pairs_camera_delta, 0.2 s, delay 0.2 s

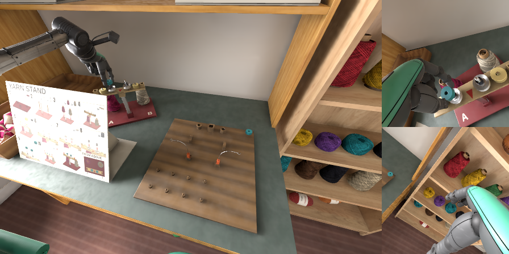R 430 -51 144, 2 72 70, 21 -68 70, 96, tips 15 -12 123, 21 106 124, 4 106 125, -13 107 122, -28 104 102. L -338 -189 622, 3 71 70, 33 65 -68, 3, tips 1 -36 125, 27 -62 126, 7 -45 70, -10 -42 63, -22 -41 56. Base. Head 12 39. Camera 508, -2 -72 -70

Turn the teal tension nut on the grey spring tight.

R: position x=+0 y=+0 z=+0 thumb thumb_x=+0 thumb_y=+0 thumb_z=+0 index index_x=+0 index_y=+0 index_z=+0 ring ring_x=+0 ring_y=+0 ring_z=+0 | L: position x=+0 y=+0 z=+0 grip=+7 thumb thumb_x=+0 thumb_y=+7 thumb_z=+0 index index_x=+2 index_y=-5 index_z=+0 middle middle_x=+0 middle_y=+0 middle_z=+0 ring ring_x=+0 ring_y=+0 ring_z=+0 little little_x=+1 little_y=+0 little_z=-1 | base forward=+0 left=+0 turn_left=+0.0 | head pan=+0.1 tilt=+0.0
